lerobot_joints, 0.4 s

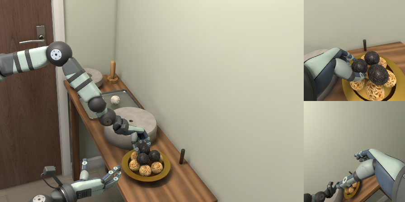R joints 141 59 -5 121 -53 6 3, 515 -218 290, 32 95 5, 95 -31 -3, 81, tips 13 -10 103, 18 89 104, 3 90 105, -11 90 102. L joints 114 1 22 81 22 19 48, 679 101 88, 39 -45 -81, -77 -64 -1, 29, tips 12 -9 105, 13 -65 106, 5 -37 56, -8 -35 50. Torso joints 675. Base. Camera 520 -959 974, 14 84 -52, 99 -10 9
{"right_j1.pos": 141.4, "right_j2.pos": 58.7, "right_j3.pos": -4.7, "right_j4.pos": 120.8, "right_j5.pos": -53.3, "right_j6.pos": 6.3, "right_j7.pos": 3.0, "right_grip.pos": 100, "right_thumb_x.pos": 12.5, "right_thumb_y.pos": -10.3, "right_thumb_z.pos": 103.3, "right_index_x.pos": 17.8, "right_index_y.pos": 89.0, "right_index_z.pos": 104.3, "right_middle_x.pos": 3.3, "right_middle_y.pos": 89.6, "right_middle_z.pos": 105.3, "right_ring_x.pos": -10.6, "right_ring_y.pos": 89.9, "right_ring_z.pos": 102.2, "left_j1.pos": 113.6, "left_j2.pos": 0.8, "left_j3.pos": 22.3, "left_j4.pos": 81.1, "left_j5.pos": 22.1, "left_j6.pos": 18.9, "left_j7.pos": 47.7, "left_grip.pos": 36, "left_thumb_x.pos": 12.4, "left_thumb_y.pos": -9.2, "left_thumb_z.pos": 104.7, "left_index_x.pos": 12.7, "left_index_y.pos": -65.4, "left_index_z.pos": 105.6, "left_middle_x.pos": 5.4, "left_middle_y.pos": -36.7, "left_middle_z.pos": 55.7, "left_ring_x.pos": -8.0, "left_ring_y.pos": -34.9, "left_ring_z.pos": 49.9, "t1.pos": 675.2, "forward.pos": 0.0, "left.pos": 0.0, "turn_left.pos": 0.0}

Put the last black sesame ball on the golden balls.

{"right_j1.pos": 141.4, "right_j2.pos": 58.7, "right_j3.pos": -4.6, "right_j4.pos": 120.8, "right_j5.pos": -53.3, "right_j6.pos": 6.3, "right_j7.pos": 3.0, "right_grip.pos": 100, "right_thumb_x.pos": 12.5, "right_thumb_y.pos": -10.3, "right_thumb_z.pos": 103.3, "right_index_x.pos": 17.8, "right_index_y.pos": 89.0, "right_index_z.pos": 104.3, "right_middle_x.pos": 3.3, "right_middle_y.pos": 89.6, "right_middle_z.pos": 105.3, "right_ring_x.pos": -10.6, "right_ring_y.pos": 89.9, "right_ring_z.pos": 102.2, "left_j1.pos": 113.5, "left_j2.pos": 0.9, "left_j3.pos": 22.2, "left_j4.pos": 81.2, "left_j5.pos": 22.0, "left_j6.pos": 19.0, "left_j7.pos": 47.6, "left_grip.pos": 44, "left_thumb_x.pos": 12.3, "left_thumb_y.pos": -3.3, "left_thumb_z.pos": 104.6, "left_index_x.pos": 12.8, "left_index_y.pos": -70.9, "left_index_z.pos": 105.6, "left_middle_x.pos": 5.4, "left_middle_y.pos": -36.7, "left_middle_z.pos": 55.6, "left_ring_x.pos": -8.0, "left_ring_y.pos": -34.9, "left_ring_z.pos": 49.8, "t1.pos": 675.2, "forward.pos": 0.0, "left.pos": 0.1, "turn_left.pos": 0.0}
